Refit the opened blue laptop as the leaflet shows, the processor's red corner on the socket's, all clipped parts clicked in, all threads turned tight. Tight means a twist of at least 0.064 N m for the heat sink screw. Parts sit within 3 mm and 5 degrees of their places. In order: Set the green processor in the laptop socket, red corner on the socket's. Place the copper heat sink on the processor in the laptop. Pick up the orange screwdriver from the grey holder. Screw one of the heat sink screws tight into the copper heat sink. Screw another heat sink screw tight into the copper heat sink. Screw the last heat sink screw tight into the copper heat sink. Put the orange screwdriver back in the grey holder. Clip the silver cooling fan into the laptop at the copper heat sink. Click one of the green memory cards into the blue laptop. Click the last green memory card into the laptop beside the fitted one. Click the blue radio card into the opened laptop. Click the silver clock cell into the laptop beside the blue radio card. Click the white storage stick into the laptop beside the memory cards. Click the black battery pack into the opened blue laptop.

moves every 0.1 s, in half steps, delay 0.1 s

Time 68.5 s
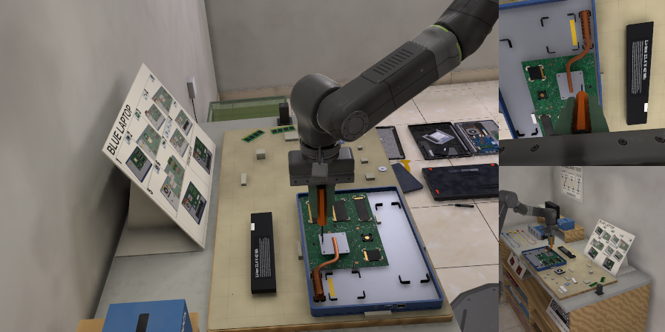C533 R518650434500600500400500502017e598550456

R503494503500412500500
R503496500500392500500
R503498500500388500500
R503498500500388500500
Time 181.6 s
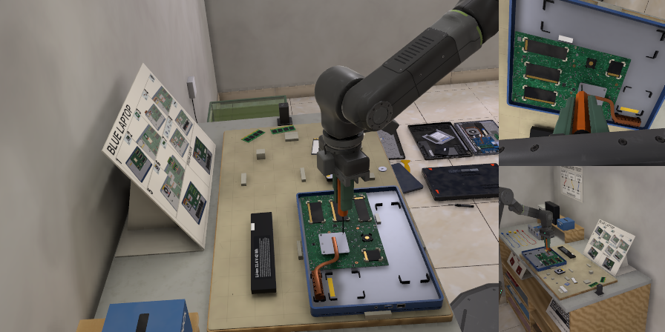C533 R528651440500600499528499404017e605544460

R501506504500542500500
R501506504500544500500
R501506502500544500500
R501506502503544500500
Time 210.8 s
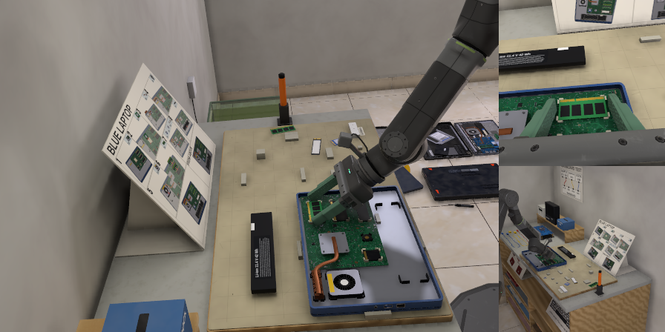C533 R515669461421562500500500600073e599547465

R501482510500504503500
R498468528498510504508
R496468562501524507500
R492476594504538507500
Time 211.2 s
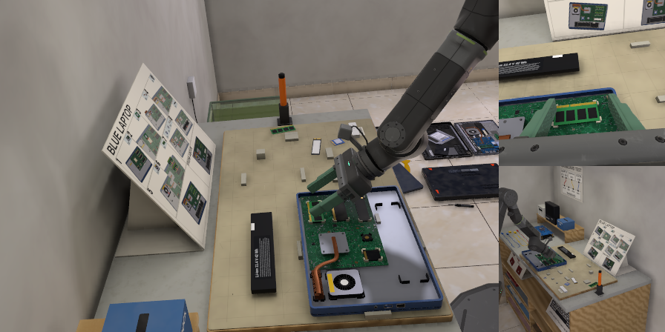C533 R515665466420560505506500600075e601545467

R490484613504544507500
R488490620505548506500
R488494620505550503500
R490494618504550502500
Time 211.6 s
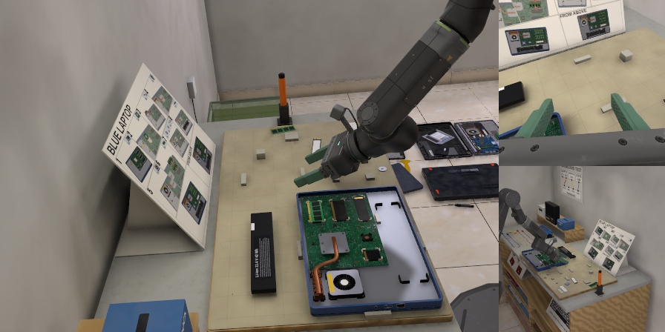C533 R512662490424555534539498592081e599544474

R491496620501552502500
R489500621500552500500
R489500621499550498500
R490502618496550498500
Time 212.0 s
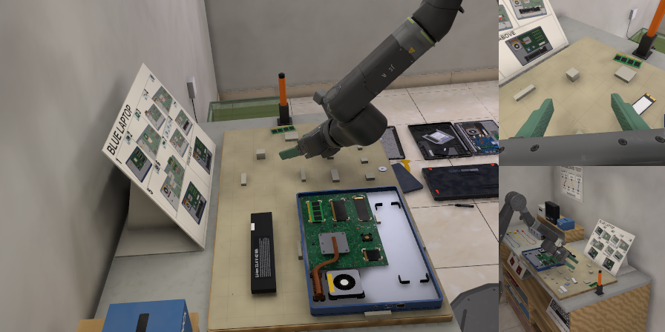C533 R509662517443555561572497570081e593548483

R490504618494550500500
R490506618493548498500
R490508610490542498500
R492510600492536499500
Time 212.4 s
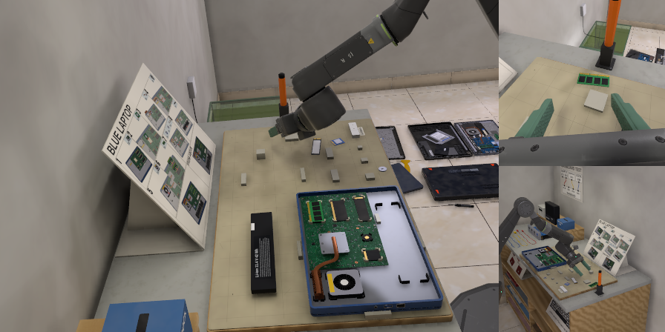C533 R506663543469559574592499539081e586555496

R495512579494528500500
R496514556496518501500
R499508530498508501500
hold
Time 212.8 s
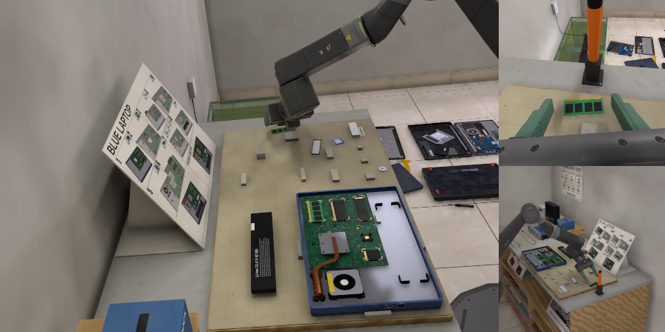C533 R504666559483563576598500521081e581562506

R502498499500500500500
hold
R501498502
R501500502
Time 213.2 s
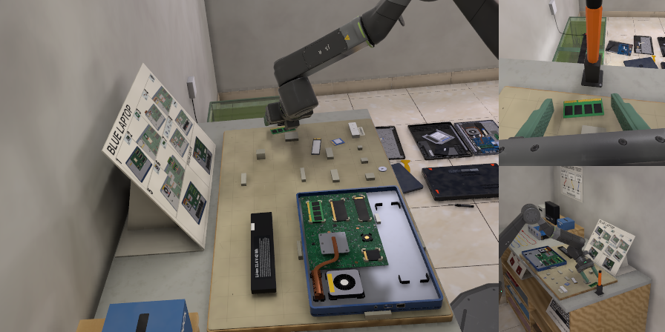C533 R504666559484563576598500521081e581563507

R501510507
R499522511
R499524511
R501520507
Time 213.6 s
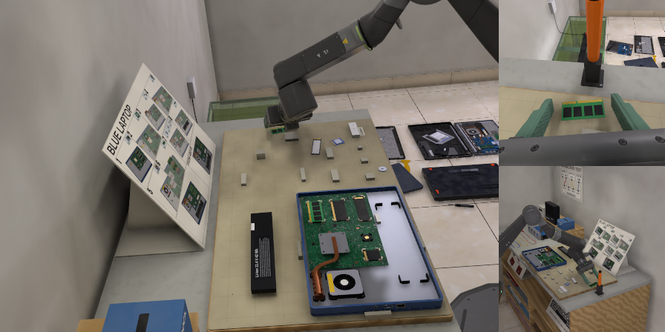C533 R504670561484563576598500521081e579565508

R501516504
R501512502
hold
R502500499
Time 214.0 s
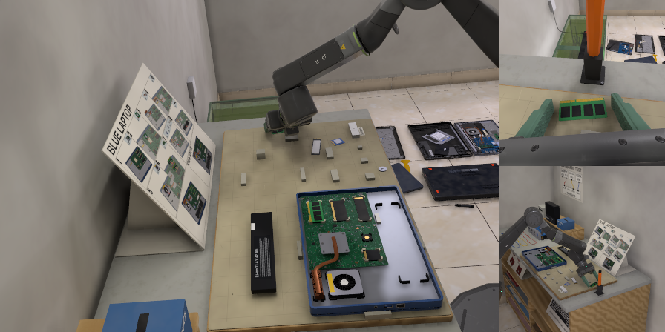C533 R504673561484563576598500521081e578567509

R502498499500500500460
R502498499500500500460
R503500500500500500460
R503500500500500500460
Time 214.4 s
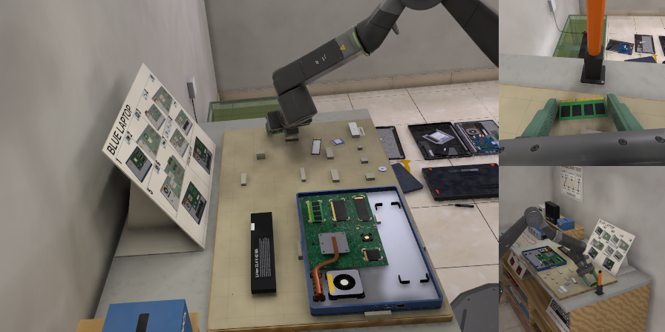C533 R504673561484563576598500521067e578567509

R501498502500500500490
R501498502498500501490
R503498500498500501490
hold
